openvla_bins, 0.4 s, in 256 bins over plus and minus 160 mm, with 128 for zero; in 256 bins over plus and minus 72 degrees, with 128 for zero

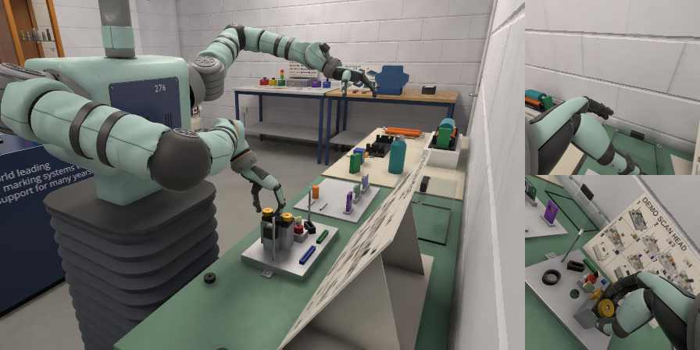R 12 85 796, 2 94 35, 87 16 -46, 32, tips 12 16 104, 22 62 105, 5 61 105. L 290 -244 987, 13 87 -48, -99 7 -13, 81, tips 13 9 104, 18 -86 105, 4 -88 105. Base. Camera 469, -2 -93 -36

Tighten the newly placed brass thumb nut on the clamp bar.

127 128 128 127 99 117 114 128 128 128 128 127 128 128 128 128 128 128 128 128 128 128 255 128 128 128 128 128 128 128 128 128 128 128 128
